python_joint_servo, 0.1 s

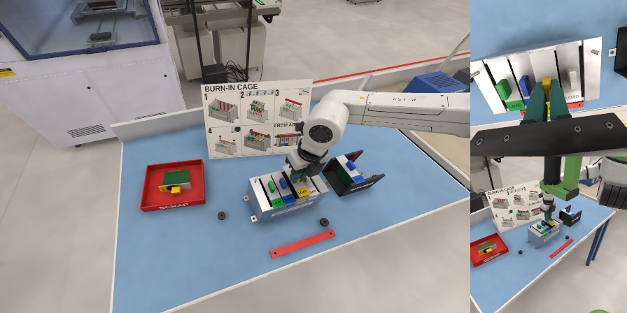R joints 66 84 -111 104 -101 72 41, 727 -94 153, 0 0 -100, 0 -100 0, 11. Torso joints 618. Base. Camera 512 173 650, 56 -17 -81, -29 -96 0
arm.servo_j([1.143, 1.464, -1.929, 1.815, -1.768, 1.258, 0.722])
arm.gripper.move(0.011)
torso.move(0.618)
base.move(0.000, 0.000, 0.000)

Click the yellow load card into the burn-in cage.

arm.servo_j([1.139, 1.432, -1.957, 1.790, -1.802, 1.229, 0.717])
arm.gripper.move(0.000)
torso.move(0.617)
